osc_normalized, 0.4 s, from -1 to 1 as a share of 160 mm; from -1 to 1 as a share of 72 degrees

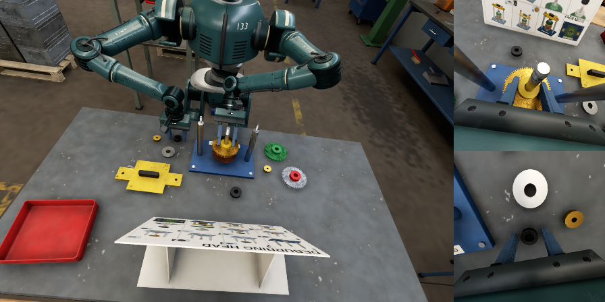R 346 -143 12, -1 0 -100, 0 -100 0, 49. L 420 58 104, 72 0 -69, 0 -100 0, 41. Base. Camera 949 25 713, -63 5 -78, -7 99 12

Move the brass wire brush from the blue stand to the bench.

[0.000, 0.000, 0.000, 0.000, 0.000, 0.000, 0.11, -0.004, -0.001, 0.317, 0.000, 0.000, 0.000, 0.47, 0.000, 0.000, 0.000]
